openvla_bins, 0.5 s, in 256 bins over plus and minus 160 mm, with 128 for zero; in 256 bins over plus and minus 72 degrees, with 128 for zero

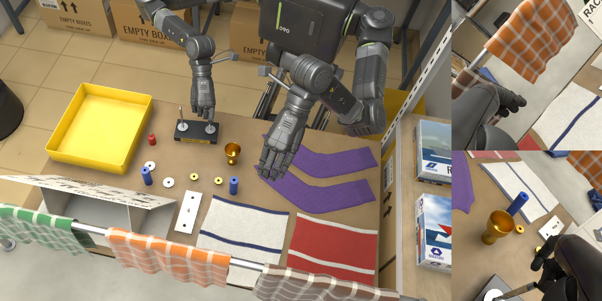R -55 -120 1323, -1 54 84, 9 84 -53, 30, tips 16 16 107, 16 78 108, 7 43 74, -10 40 66, -21 39 59. L 117 10 982, -1 54 84, 50 -73 47, 96, tips 15 12 123, 21 -106 124, 4 -106 125, -13 -107 122, -28 -104 102. Base. Camera 1173, 1 -54 -84

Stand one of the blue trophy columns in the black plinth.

128 115 108 128 128 128 82 128 128 128 128 128 128 128 128 128 128 128 128 128 128 128 128 128 128 128 128 128 255 128 128 128 128 128 128 128 128 128 128 128 128 128 128 128 128 128 128
